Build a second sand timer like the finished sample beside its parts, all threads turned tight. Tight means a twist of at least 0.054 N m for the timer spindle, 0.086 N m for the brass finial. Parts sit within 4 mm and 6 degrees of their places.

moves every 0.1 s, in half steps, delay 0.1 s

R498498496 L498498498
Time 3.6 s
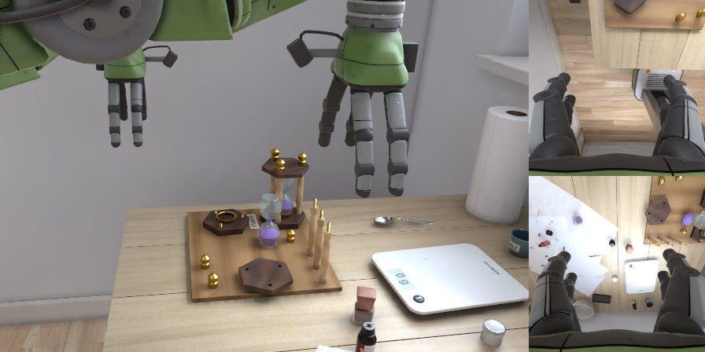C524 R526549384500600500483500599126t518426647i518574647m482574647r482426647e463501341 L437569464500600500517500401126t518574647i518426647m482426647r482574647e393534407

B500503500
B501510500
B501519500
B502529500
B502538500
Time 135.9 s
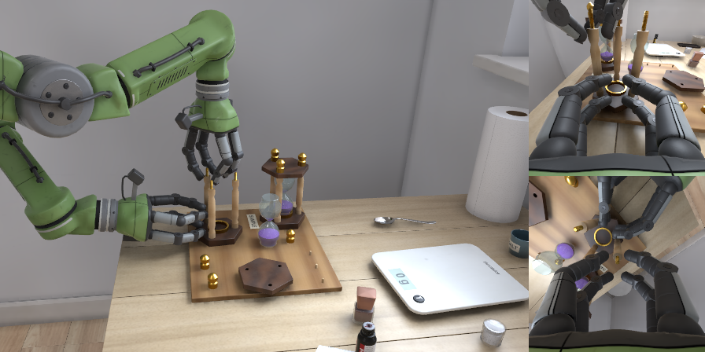C524 R475591465500600500416500554022t518481646i518519647m482516646r482484647e426540407 L469610453595516527527499404013t518515646i518485646m482485646r482516647e360562480

Ri500499500r500498500
Lm500501500
Lr500502500
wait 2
Lr500501500
hold
Lm500500501r500500501
R500500500500492502500
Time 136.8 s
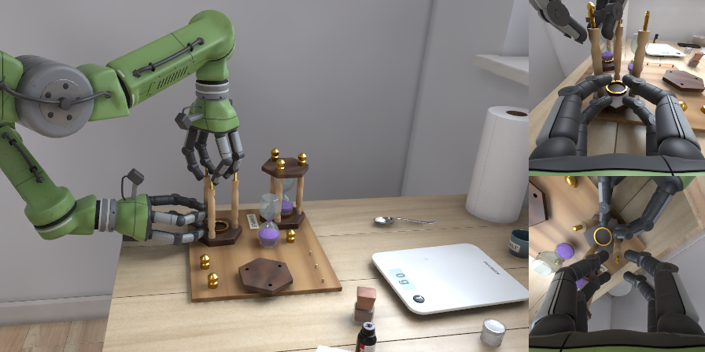C524 R475591465500600500416500554020t518482647i518518647m482518647r482482647e426540407 L469610453595516527527499404013t518515646i518485646m482486646r482517647e360562480

R498500502500478502500 Lr500499500
R494500502500456500500 Lm500499501
R490500502500434500500
R488500502500430500500t500505500i500495500m500495500r500505500
R490502500500444500500 Lr500498499
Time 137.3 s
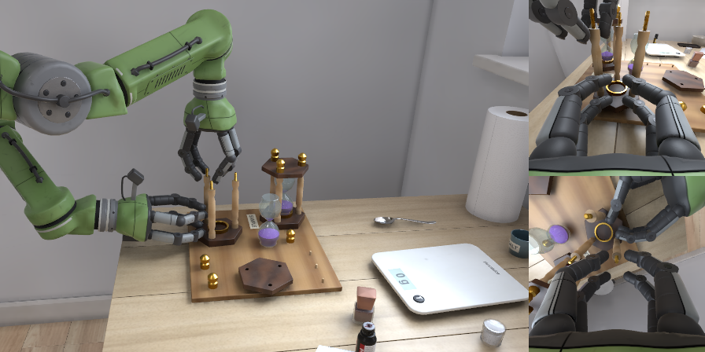C524 R473591465500600500401500513019t518483647i518518647m482517647r482483647e425539407 L469610452595516527527499404013t518515646i518485646m482486647r482516647e360562480

R496500500502466500500t500505500i500495500m500495500r500505500
Rt500505500i500495500m500495500r500505500 Lm500498500
R500500500500498500500t500500499i500495500m500495500r500505500
Rt500500499i500499500m500495500r500505500 Lr500497499
Ri500500499m500495500r500506500 Lm500498501r500498500
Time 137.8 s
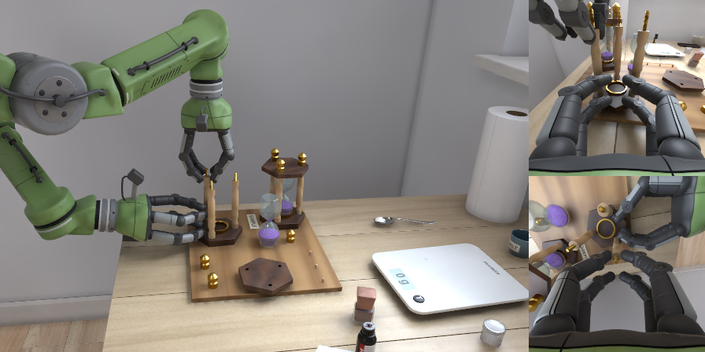C524 R472591465500600500400500497011t518486647i518512647m482509647r482491647e424539407 L469610452595516527527499404013t518515646i518485646m482485646r482516646e360562480

Rm500495500r500505500 Lr500498500
Rt500509496i500485494m500489494r500511494 Lr500498500
Rt500517492i500473487m500478486r500522486 Lr500498500
R502500500t500523488i500466481m500470479r500530479
Rt500523488i500468481m500471481 Lr500498500
hold
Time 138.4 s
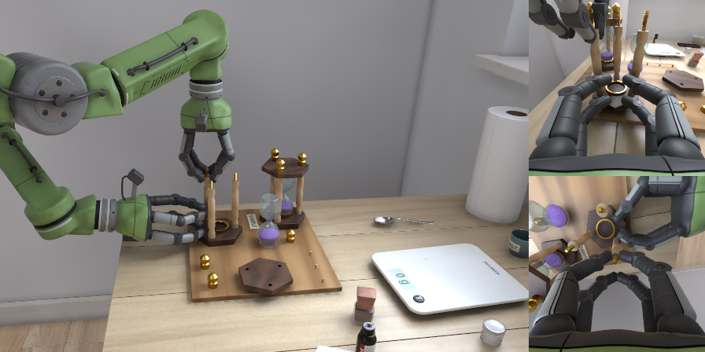C524 R472591466500600500400500498006t518487646i518510646m482505645r482495645e424539407 L469610452595516527527499404013t518515646i518485646m482485647r482515647e360562480

R502500500500506500500
R504500500500514500500
R506500500500528500500
R508500498500544500500
R510500498500552500500
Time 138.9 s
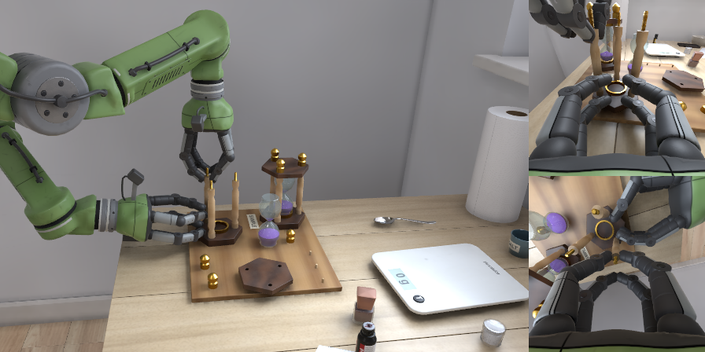C524 R473591466500600500401500513006t518488646i518510646m482505645r482495645e425539407 L469610452595516527527499404013t518515646i518485646m482484647r482514647e360562480

R510500496500554500500
R508500496500548500500 Lm500500501
R506500498500538500500 Lm500501500
R504500498500522500500 Lr500500499
R504500500500508500500
